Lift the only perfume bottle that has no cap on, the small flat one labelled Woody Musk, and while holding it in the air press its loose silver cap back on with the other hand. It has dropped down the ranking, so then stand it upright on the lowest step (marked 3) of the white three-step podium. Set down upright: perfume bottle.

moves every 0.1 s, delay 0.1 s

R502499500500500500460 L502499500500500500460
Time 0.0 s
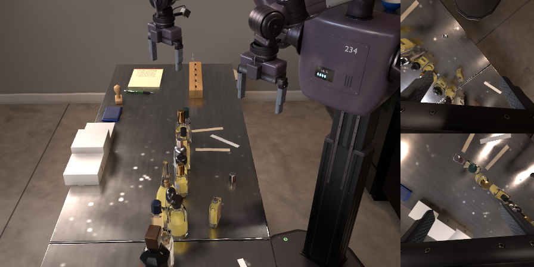C533 R469635561500600500572500431110e527557609 L536629483500600500573500431110e620544489

R504500494499495501460 L501501501500497501460
R508501485498487501460 L501504504501493503460
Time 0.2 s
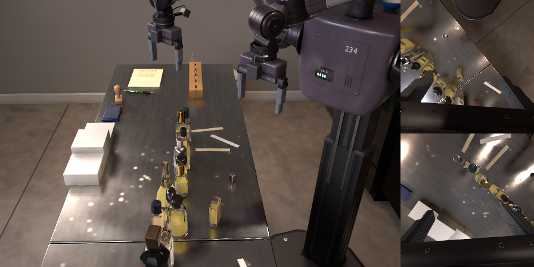C533 R469635560500600500573500432110e527557609 L536629483500600500573500432110e620544489

R512502477496479502500 L501507506502488505500
R515502470495473503460 L500508507503485507460
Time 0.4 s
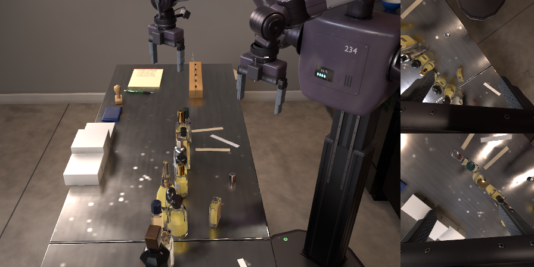C533 R470635556499600498581499441096e527557609 L535631484497600501577503437099e621544488

R516502468495470503460 L499509508503482508460
R515502469495469504474 L499509509504481509469e503506475
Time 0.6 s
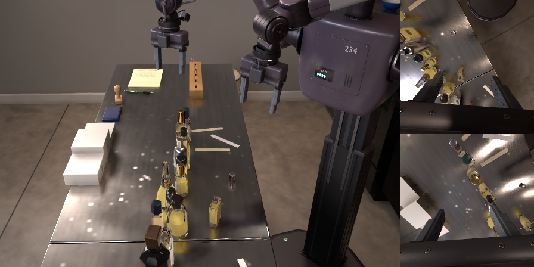C533 R474636547498600493594500466060e527557610 L535633486490599503586510451063e623544482

R514503471495469505500e492508502 L498509509505481509500e503509471
R513502472495470506500e491509501 L498508508506481508500
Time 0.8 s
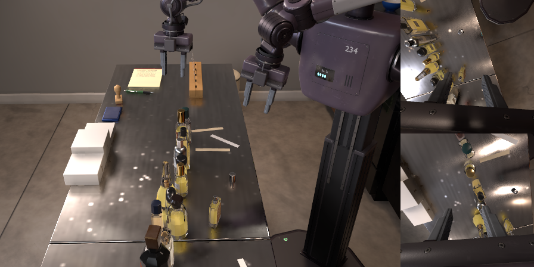C533 R476637542497599489599502484048e527557610 L534635488484599504590516461046e624545479

R512502472495470506500 L498508508507481507500
R513502473495470507500 L498507507507481508500
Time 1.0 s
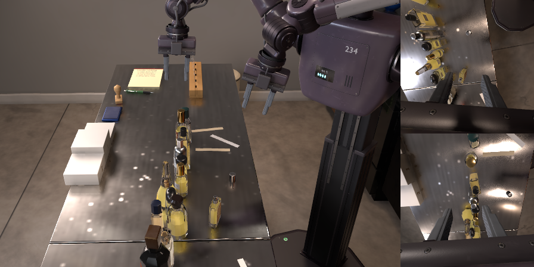C533 R479637536495599485600506507048e525560611 L533637490478597506594523475046e625547474

R513502474496470508500 L499507507507482508500
R514501474496469508500 L500507508508482507500
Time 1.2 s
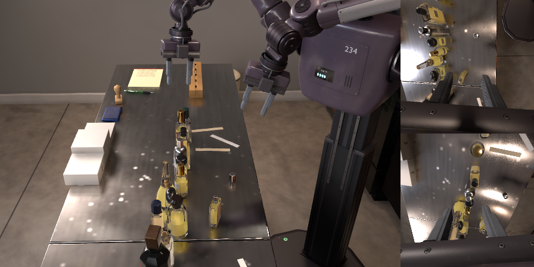C533 R481638530494598480595512529048e524560610 L532639491471596507595529490046e626548469

R513501474496470509500 L500507507509482507500
R512502474496471510500 L499507507509482507500
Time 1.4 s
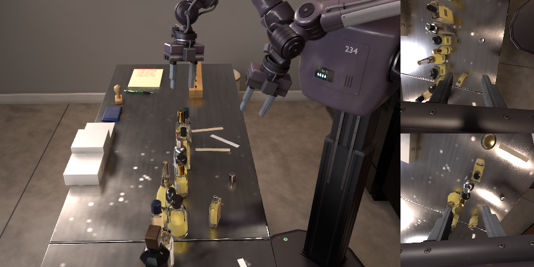C533 R484638524493597476584519550048e524559609 L532640493465593509594534506046e627550465

R512502474497471510500e493502493 L498507507510482507500
R512501475497471511500e490504493 L498507508511483507500
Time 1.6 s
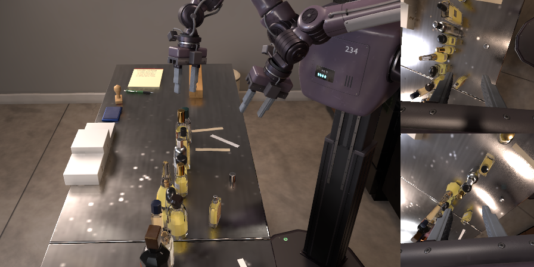C533 R486639518491596472570526567048e524559608 L531642494459591510590538521046e628552462

R512501475497471511500e493501492 L499507507511483507500
R512502475497471512500e495499490 L499506507512483507500
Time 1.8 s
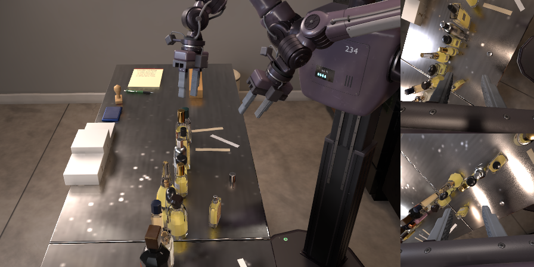C533 R488640513490594468550533580048e522560607 L530644496453587512584540536046e628554458

R512502475497471513500e492504490 L500506508512484506500
R513501474497471514500e492503489 L500507507513484506500
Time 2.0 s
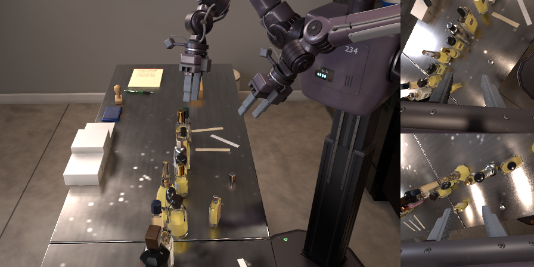C533 R490640507489592464528538588048e521560605 L530645498447584513576540550046e628557455

R512501475498472514500e491503487 L499507508513485506500
R512501474498473515500e491503486 L499506507514485506500
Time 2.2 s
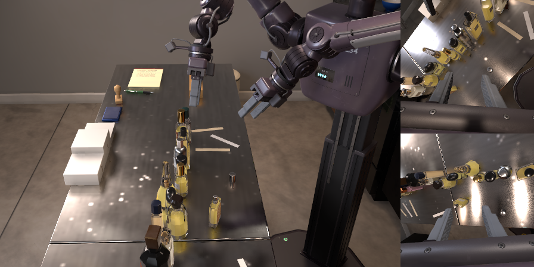C533 R493641501488591459504541591048e519560603 L530647499442580515568538563046e628560452

R512502474498473515500e489505486 L499507507515485506500
R513501474498473516500e491503484 L499507508515486506500
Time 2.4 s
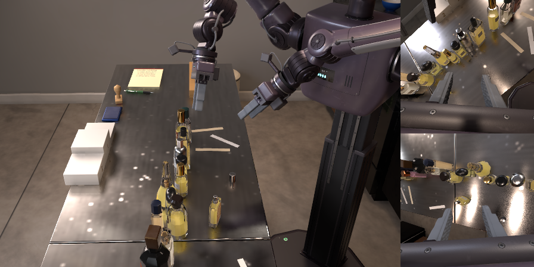C533 R495641496486589456480541589048e518561600 L529649501437576516558533574046e628562450

R513501473498473517500e491504483 L499507508515486505500
R514501473499473517500e490505481 L500507508515486505500
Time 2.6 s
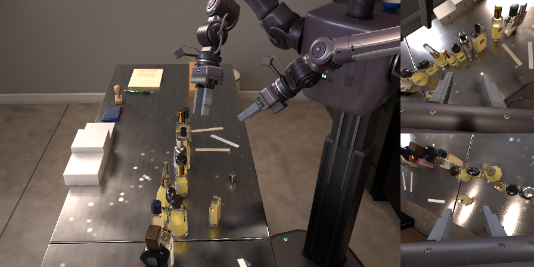C533 R498642488485586451452537579048e515562596 L528651503431570518546524586046e627567446

R514501472499474517500e489506479 L499508509516487505500
R514501471499474518500e489508477 L499508509516489505500
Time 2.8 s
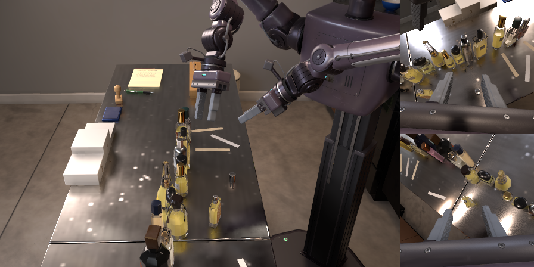C533 R500642483485584448437532571048e514563594 L528652504427566518538517591046e626569445

R514502469499475519500e488511476 L500507507514490505500
R515502468499475520500e487514474 L501506506511492504500
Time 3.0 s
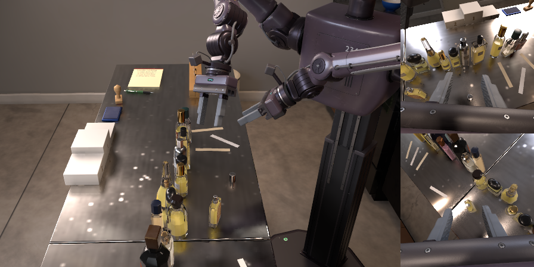C533 R503643477484582444420522556048e511564589 L527654506423561519530507595046e624573442

R514502472499478518500e490510475 L501503504507496502500
R512501477499483514500e495505478 L501501502
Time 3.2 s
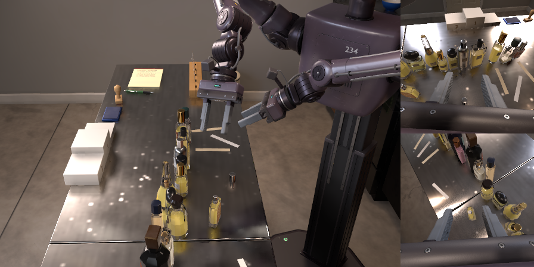C533 R506643470482579441409510540048e509567584 L527655507421558520525501597046e623577441

R509500486500490509500e497504485
R504499495500496504500e499503493
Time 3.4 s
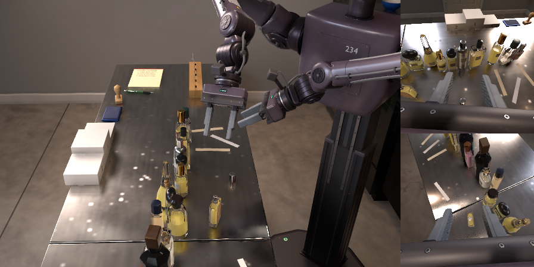C533 R508644465482577439405501530048e508568579 L527655507421558520525500597046e623578440

R502499500
hold
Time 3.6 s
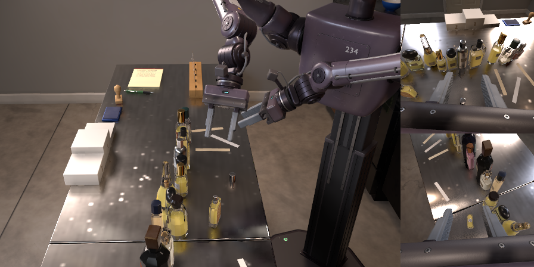C533 R509644464481577438404499528048e507568578 L527655507421557520525500597046e623578440

hold
hold
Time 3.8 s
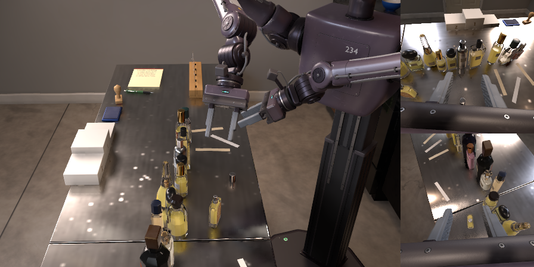C533 R509644464481577438404499528048e508568578 L527655507421558520525500597046e623578440

hold
L502499500
R502499501
hold
L502499501
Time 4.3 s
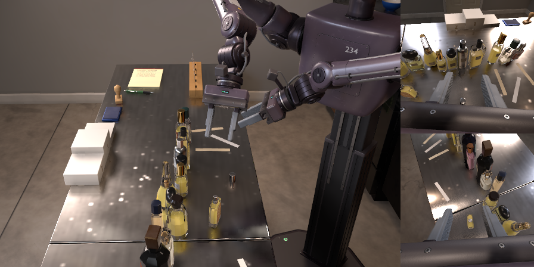C533 R509644464481577438404500528048e508568578 L527655507421558520525500597046e623578440

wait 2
R501502500 L502503500
R501508500e499510498 L502508500e499509500
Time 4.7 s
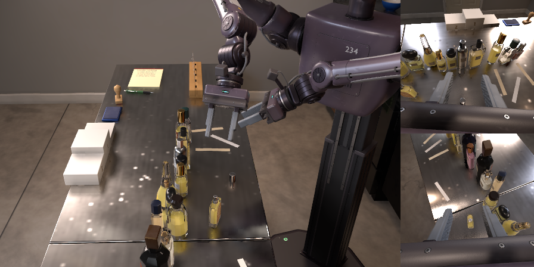C533 R509644464481577438404500528048e508568578 L527655507421558520525500597046e623578440

R502515500e499518499 L501515501e500516501
R502520501e500522499 L501520501e500521500
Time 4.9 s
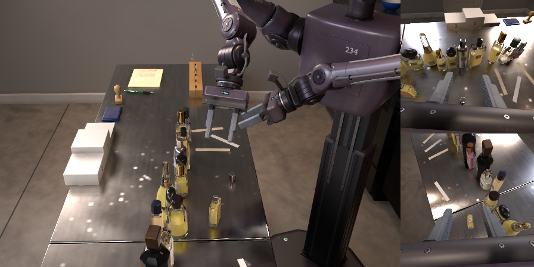C533 R509646464481576438404499528048e507570578 L527657507421558520525500597046e623579440

R501523501e499522498 L501523500e498524499
R501523500e499521497 L501523500e498524499
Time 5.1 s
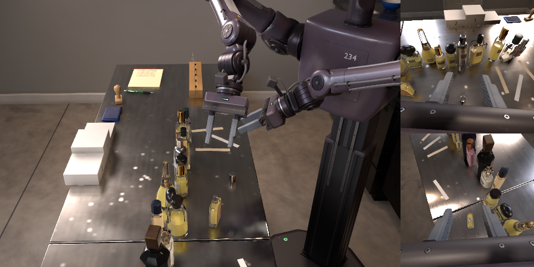C533 R509650464482577438404500528048e507575578 L527662507421558520525500597046e623584440

R502522500e499522497 L501522500e498523499
R502519500e500521498 L502519501e500521499
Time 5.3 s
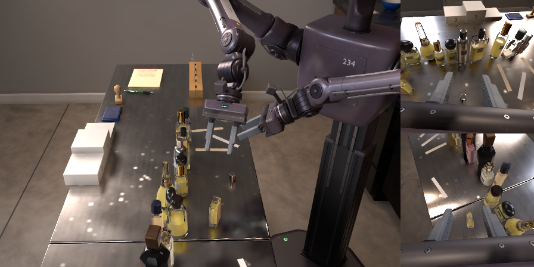C533 R509656464482577438404500528048e507579577 L527667507421558520525500597046e623589440

R501518501e500520499 L502518501e500521500
R501519501e500521498 L502519501e500521499
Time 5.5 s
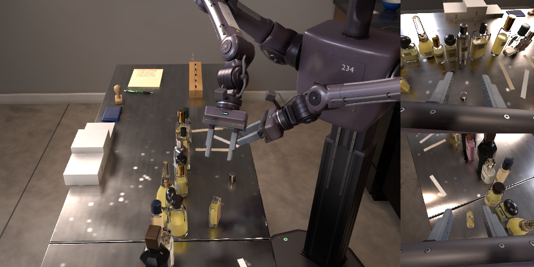C533 R509662464482577438404500528048e507586577 L527673507421558520525500597046e623596440

R502520500e499521498 L501520500e500522499
R501520500e500521498 L501520500e500522499
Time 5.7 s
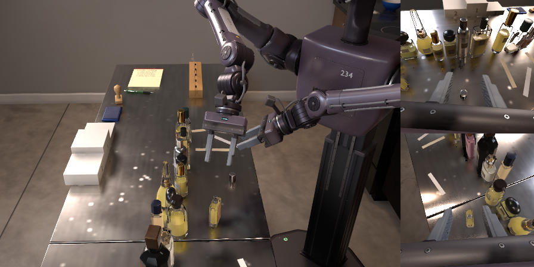C533 R509666465481577438404500528048e507591577 L527678507421558520525500597046e623600440

R501519500e500521498 L501519500e500521500
R502520500e500521498 L502520500e500522500
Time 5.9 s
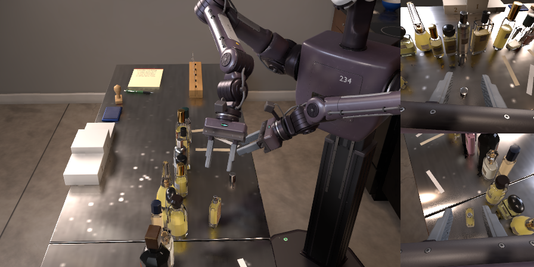C533 R509670464481577438404500528048e507593577 L527681507421558520525500597046e623603440

R502520501e499522498 L502520501e500522499
R501519501e499521499 L501519501e500521499
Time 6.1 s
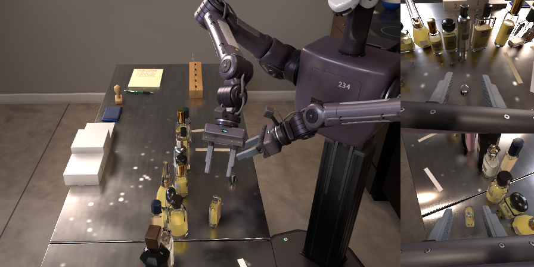C533 R509674464482577438404500528048e507597577 L527686507421558520525500597046e623607440

R501518500e500520499 L501518500e500520500
R501518500e500520498 L501518500e500521500
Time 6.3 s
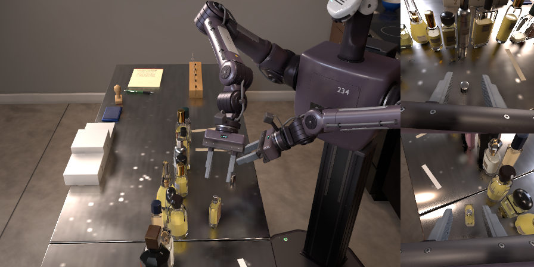C533 R509679464481577438404500528048e507602577 L527690507421558520525500597046e623612440

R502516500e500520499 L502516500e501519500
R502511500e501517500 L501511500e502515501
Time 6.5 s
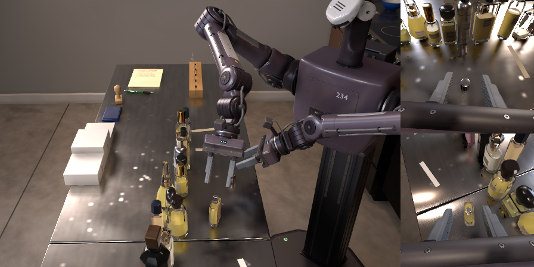C533 R509683464481577438404500528048e507606577 L527695507421558520525500597046e623616440

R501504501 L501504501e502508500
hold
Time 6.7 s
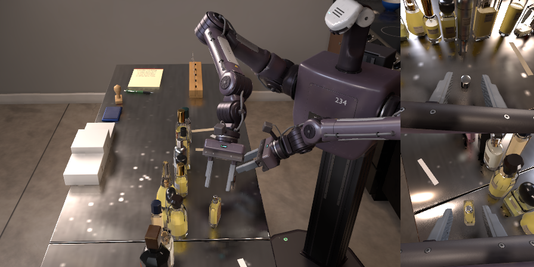C533 R509686464482577438404500528048e507610578 L527697507421558520525500597046e623619440

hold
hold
